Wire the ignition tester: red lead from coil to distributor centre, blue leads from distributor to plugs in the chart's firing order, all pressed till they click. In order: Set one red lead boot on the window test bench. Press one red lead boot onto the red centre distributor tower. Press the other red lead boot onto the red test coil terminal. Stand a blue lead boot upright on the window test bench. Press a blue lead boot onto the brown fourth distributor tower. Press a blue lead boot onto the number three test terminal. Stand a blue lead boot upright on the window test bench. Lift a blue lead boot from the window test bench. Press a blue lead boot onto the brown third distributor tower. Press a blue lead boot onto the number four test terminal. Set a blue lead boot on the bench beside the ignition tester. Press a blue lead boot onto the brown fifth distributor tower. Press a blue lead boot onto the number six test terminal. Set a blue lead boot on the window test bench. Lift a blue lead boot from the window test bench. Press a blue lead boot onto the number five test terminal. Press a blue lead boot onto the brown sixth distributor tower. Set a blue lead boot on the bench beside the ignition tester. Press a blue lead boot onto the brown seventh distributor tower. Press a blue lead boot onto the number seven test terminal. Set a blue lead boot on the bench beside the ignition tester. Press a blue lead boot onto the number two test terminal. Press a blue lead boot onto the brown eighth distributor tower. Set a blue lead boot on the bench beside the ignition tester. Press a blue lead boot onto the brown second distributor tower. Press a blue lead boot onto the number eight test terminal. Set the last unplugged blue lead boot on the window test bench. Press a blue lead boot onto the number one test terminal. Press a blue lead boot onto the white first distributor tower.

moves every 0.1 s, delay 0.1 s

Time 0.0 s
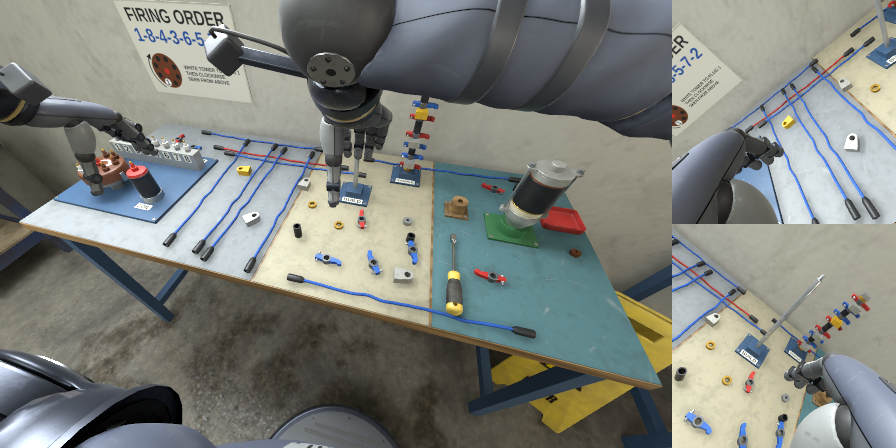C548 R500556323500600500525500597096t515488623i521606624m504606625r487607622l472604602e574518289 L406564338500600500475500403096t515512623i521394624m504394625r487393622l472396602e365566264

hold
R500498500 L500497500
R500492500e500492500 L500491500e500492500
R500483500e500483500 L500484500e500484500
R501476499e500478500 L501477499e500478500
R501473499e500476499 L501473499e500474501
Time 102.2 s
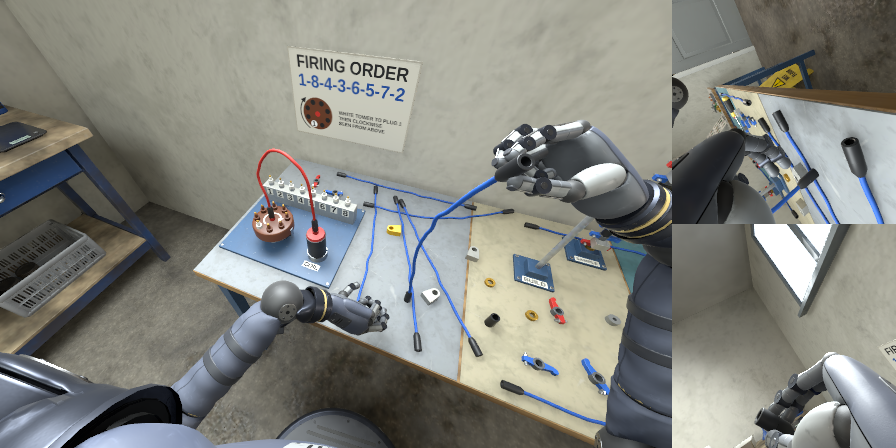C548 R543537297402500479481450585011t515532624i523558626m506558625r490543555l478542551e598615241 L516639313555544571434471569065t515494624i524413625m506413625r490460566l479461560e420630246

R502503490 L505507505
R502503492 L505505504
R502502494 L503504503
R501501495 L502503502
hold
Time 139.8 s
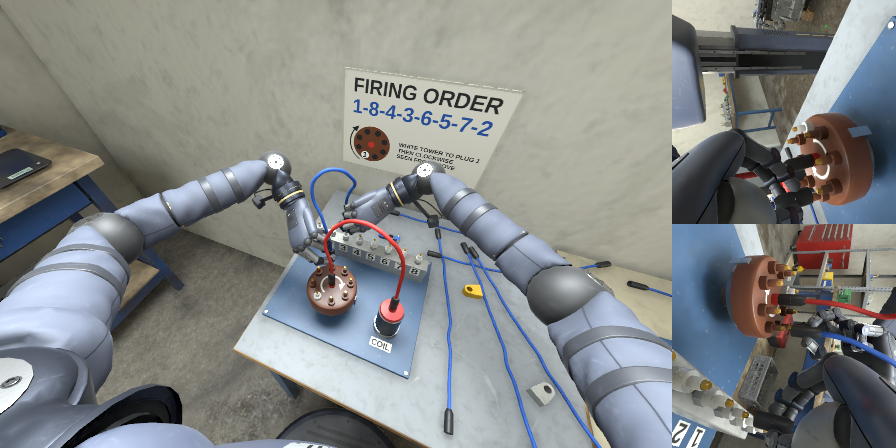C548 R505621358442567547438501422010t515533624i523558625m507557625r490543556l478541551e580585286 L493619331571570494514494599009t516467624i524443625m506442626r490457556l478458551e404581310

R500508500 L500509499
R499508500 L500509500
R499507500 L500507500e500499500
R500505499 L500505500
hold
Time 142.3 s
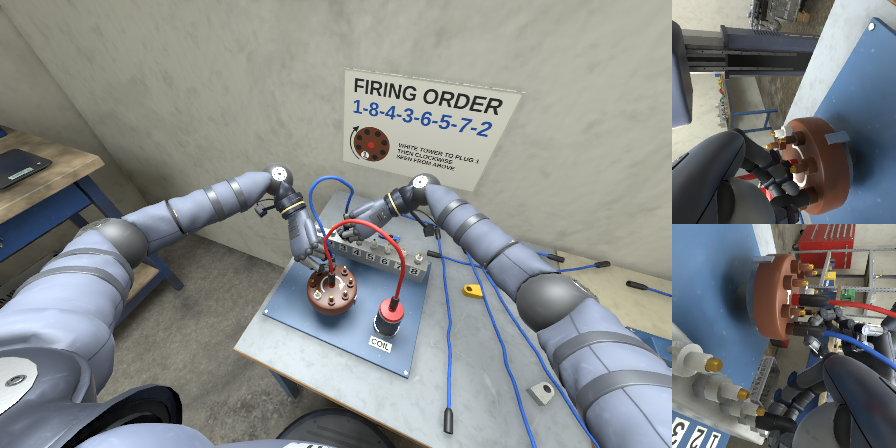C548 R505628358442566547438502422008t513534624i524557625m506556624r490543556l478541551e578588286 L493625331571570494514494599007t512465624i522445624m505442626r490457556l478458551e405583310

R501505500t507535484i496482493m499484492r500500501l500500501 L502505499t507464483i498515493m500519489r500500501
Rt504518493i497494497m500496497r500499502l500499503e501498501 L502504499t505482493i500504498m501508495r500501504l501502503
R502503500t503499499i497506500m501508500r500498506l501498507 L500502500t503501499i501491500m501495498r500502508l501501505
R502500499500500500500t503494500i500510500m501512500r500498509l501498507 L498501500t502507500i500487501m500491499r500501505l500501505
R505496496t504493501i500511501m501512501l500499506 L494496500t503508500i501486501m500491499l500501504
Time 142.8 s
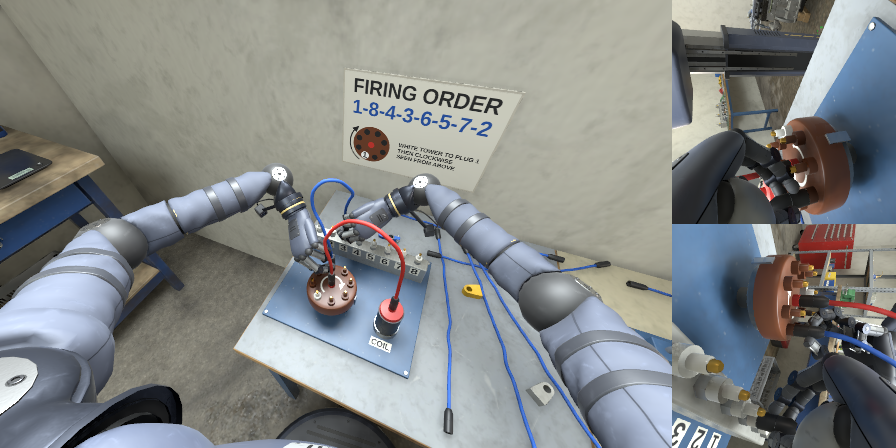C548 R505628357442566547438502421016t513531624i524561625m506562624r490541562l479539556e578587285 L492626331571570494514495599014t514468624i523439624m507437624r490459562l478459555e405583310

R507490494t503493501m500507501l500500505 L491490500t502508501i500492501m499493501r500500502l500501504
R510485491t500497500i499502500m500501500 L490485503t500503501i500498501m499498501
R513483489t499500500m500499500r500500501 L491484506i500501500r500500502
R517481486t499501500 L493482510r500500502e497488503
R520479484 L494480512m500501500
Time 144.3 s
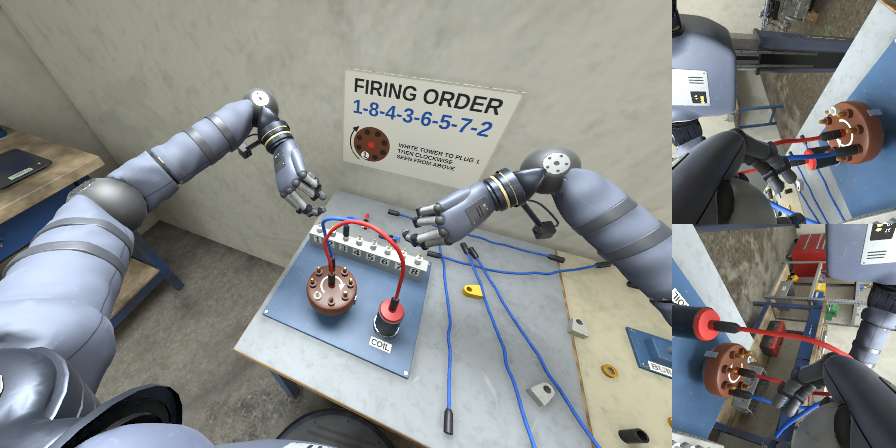C548 R540589325443566549437503423026t515526624i524567625m506568625r490540566l478539560e619575258 L488589347571571496511495599027t515474625i524432625m506433625r490460566l479461559e410566318

R524470477499503500500 L498462500500495501500
R519472484498505499500 L493461498500493501500
R512474492497507498500 L487462497500490502500
R505475501497509498500 L483465495500487503500e479483491
R498477510497511497500 L483470492499485504500e476484488
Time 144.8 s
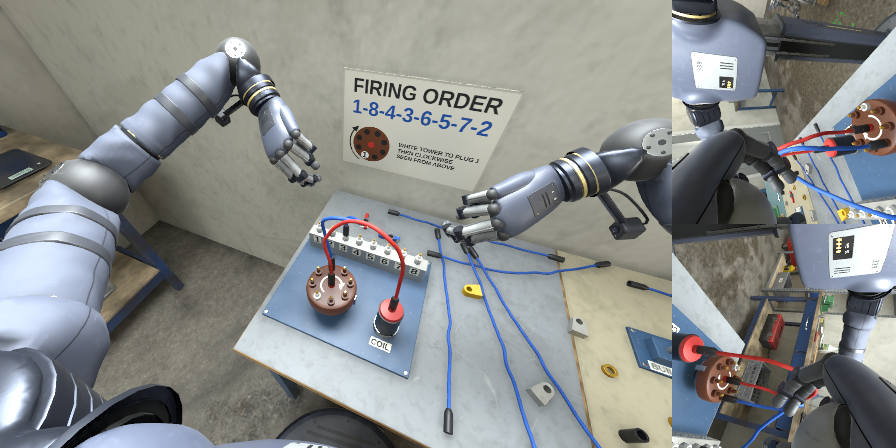C548 R549575318450569552429501430026t515526624i524567625m506568625r490540566l478539560e626567250 L484569347568573507496495600027t515474625i524432625m506433625r490460566l479461559e404558316

R492478517496512496500 L486475490498483504500e477488487
R487478522495513497500 L492481488498483504500e479490487
R485478525495514497500 L497486488498483504500
R485479525496514497500 L503489487498483503500
R487480523496515498500 L506490486498483503500
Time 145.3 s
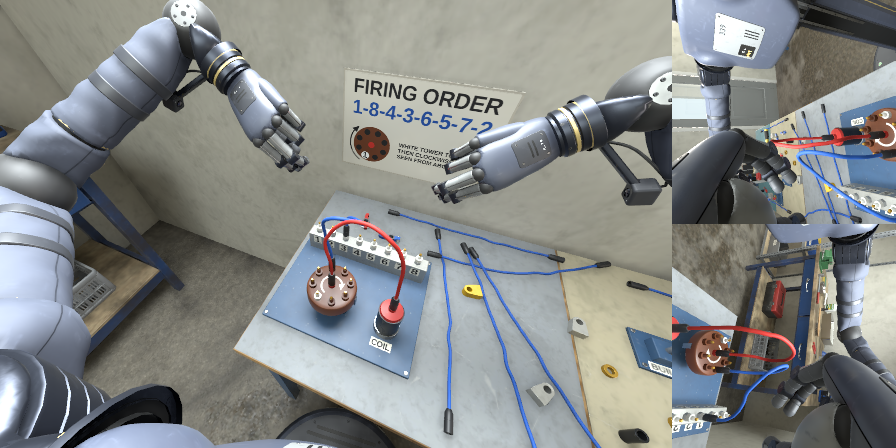C548 R543563330468576556414501449026t515526624i524567625m506568625r490540566l478539560e621558262 L480560341557579525465496593027t515474625i524432625m506433625r490460566l479461559e393553310

R490484518497514499500 L505493487498485502500
R494487513498511499500 L503495490498487502500
R497492508498508499500 L502496493499490501500
R498494505499506499500 L501497496499493500500
R500497503 L501499498
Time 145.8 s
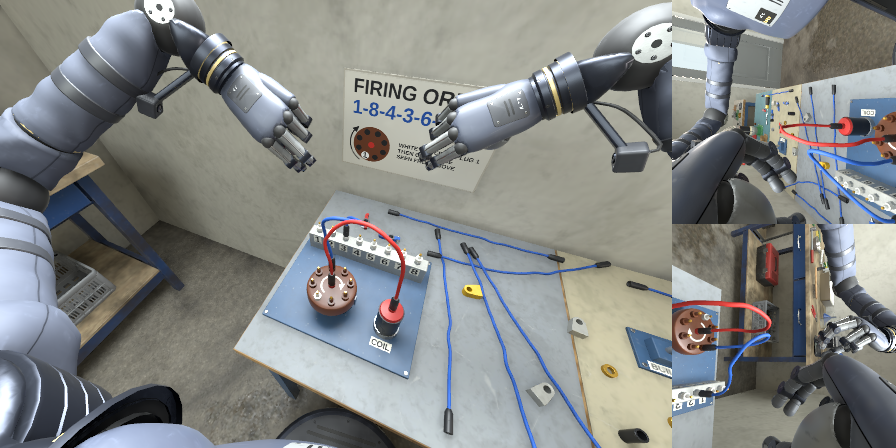C548 R541557336481580557406501467026t515526624i524567625m506568625r490540566l478539560e617552267 L482557337548581534445497584027t515474625i524432625m506433625r490460566l479461559e389551307

R500499501500501500500
hold
hold
B498500496
B492500485
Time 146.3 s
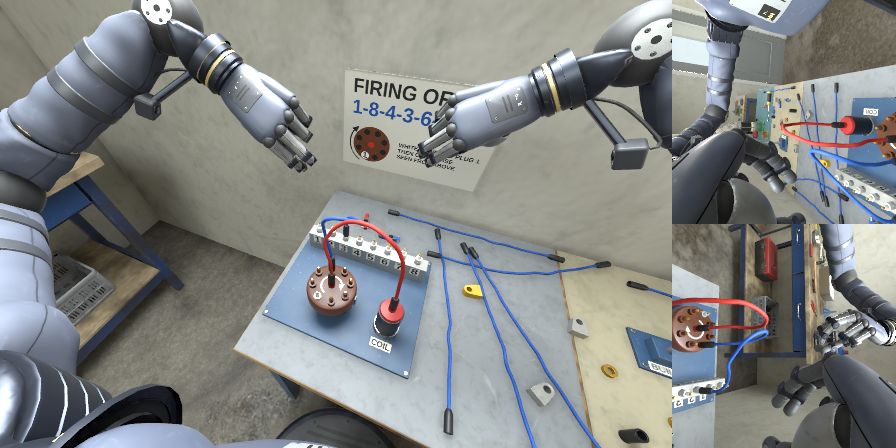C548 R541557337481580557405501467026t515526624i524567625m506568625r490540566l478539560e617552267 L482557337547581534445498583027t515474625i524432625m506433625r490460566l479461559e389551306

B483500469
R502499496 B474501453
Re503496497 L502498495 B467502441
L502498496e500498501 B462502433
R501498498 Le500497501 B460502431
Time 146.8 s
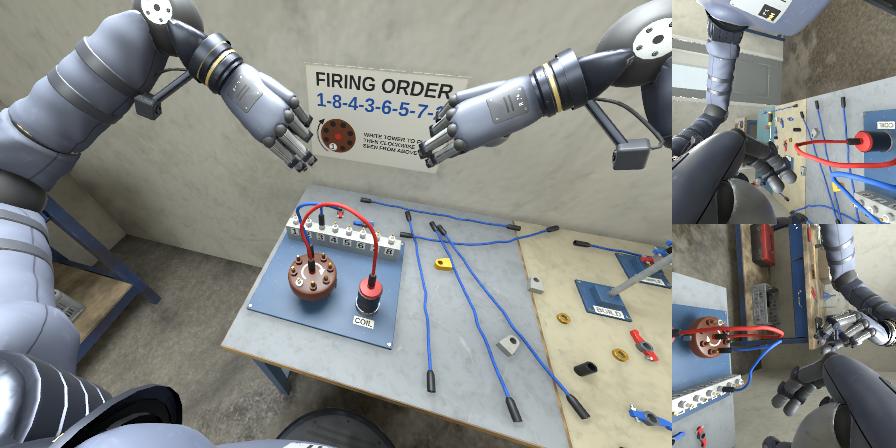C548 R541557337481580557405501468026t515526624i524567625m506568625r490540566l478539560e617551267 L482557337547581534445498583027t515474625i524432625m506433625r490460566l479461559e389551307

L499500500 B461503431
B463502434
B467502443
L499500501 B473501454
B481501466
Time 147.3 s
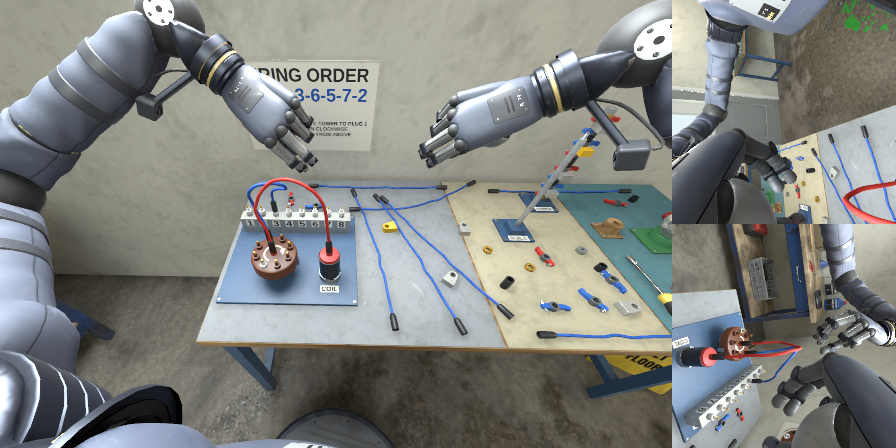C548 R541557337481580557405501467026t515526624i524567625m506568625r490540566l478539560e618551267 L482557337547581534445497583027t515474625i524432625m506433625r490460566l479461559e389551307

R498501502 L498501502500500500500 B490501483
hold
R498502504 L498501503
hold
hold
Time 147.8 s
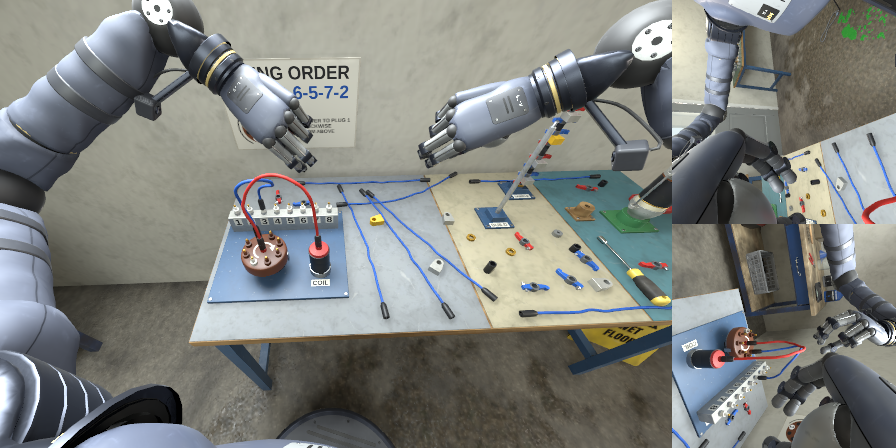C548 R541557337481580557405501467026t515526624i524567625m506568625r490540566l478539560e618551266 L482557337547581534445497583026t515474625i524432625m506433625r490460566l479461559e389551306

hold
hold
hold
hold
hold
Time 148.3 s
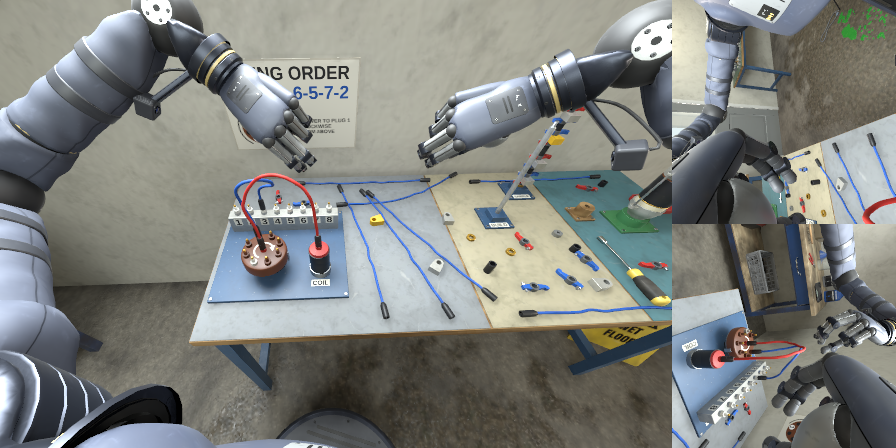C548 R541557337481580557405501467026t515526624i524567625m506568625r490540566l478539560e618551267 L482557337547581534445497583026t515474625i524432625m506433625r490460566l479461559e389551306

B500500500
Re498506502
Re493517508
Re489526511
Re486529512
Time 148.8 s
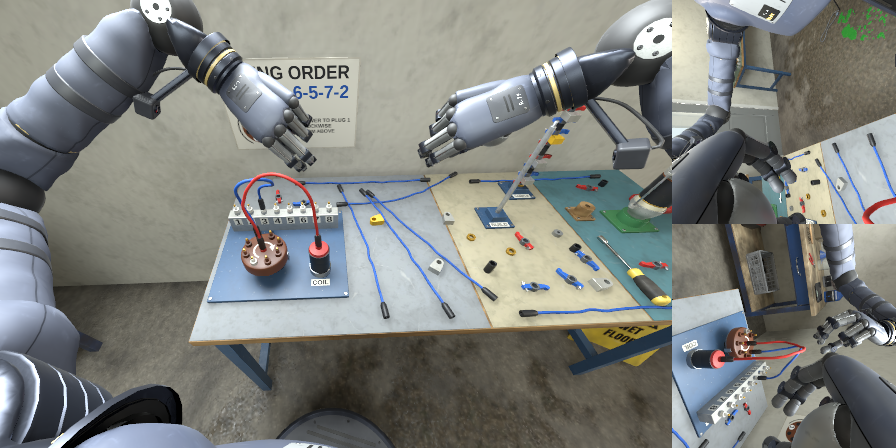C548 R541557337481580557406501467026t515526624i524567625m506568625r490540566l478539560e615557269 L482556337547581534445497583026t515474625i524432625m506433625r490460566l479461559e389550306

Re484527512
Re483525512
Re480525513
Re476526514
Re477522512
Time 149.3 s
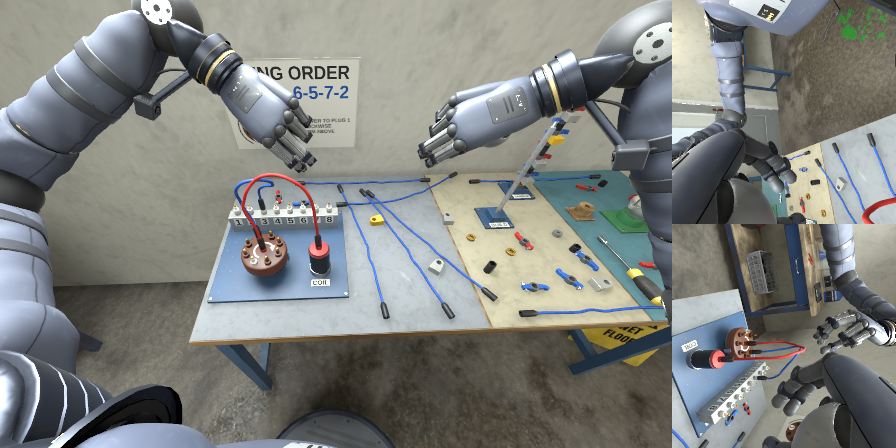C548 R541557337481580557405501467026t515526624i524567625m506568625r490540566l478539560e605572276 L482557337547581534445497583026t515474625i524432625m506433625r490460566l479461559e389551306

hold
hold
hold
R503502497501500500500t500499500i500501500m500501500 L505504498499498501500t500501499i500499500m500499499
R506505495502500500500 L511509498498495502500m500499499
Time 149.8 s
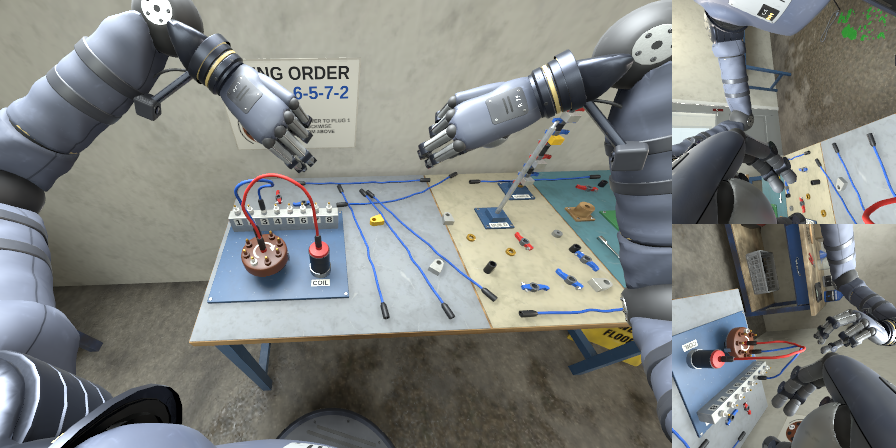C548 R541558336481579558405501467027t515526624i524568625m506568625r490540566l478539560e602575277 L482558337547582534444497583027t515474625i524432625m506433625r490460566l479461559e389551306

R509509492503499499500 L518514496498492503500m500499500
R513511489504499499500 L524518495497490504500
R516514486505499499500 L531523493495487505500
R518516485505499499500 L535526493494485505500
R518518484505499499500 L537526493494484505500
